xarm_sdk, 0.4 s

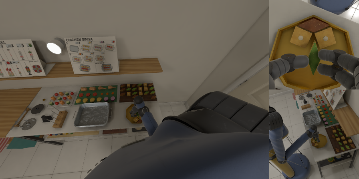R 434 -245 70, 1 1 -100, 14 99 1, 16, tips 0 -21 158, 15 17 160, -15 17 160. Base. Head -29 52. Camera 117 -41 949, 55 -30 -78, -48 -88 0
arm.set_servo_cartesian([434.2, -244.7, 69.5, 179.6, 0.2, 171.9])
arm.set_gripper_position(87)
arm.move_thumb(0.0, -21.2, 158.4)
arm.move_index(15.2, 16.6, 160.1)
arm.move_middle(-15.2, 17.3, 159.9)
base.move(0.0, 0.0, 0.0)
head.move(-28.7, 51.5)

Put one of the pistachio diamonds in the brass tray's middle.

arm.set_servo_cartesian([431.5, -244.8, 68.8, 180.0, -0.1, 173.8])
arm.set_gripper_position(6)
arm.move_thumb(0.0, -17.2, 156.2)
arm.move_index(15.2, 13.5, 158.8)
arm.move_middle(-15.2, 13.9, 158.2)
head.move(-28.6, 51.6)
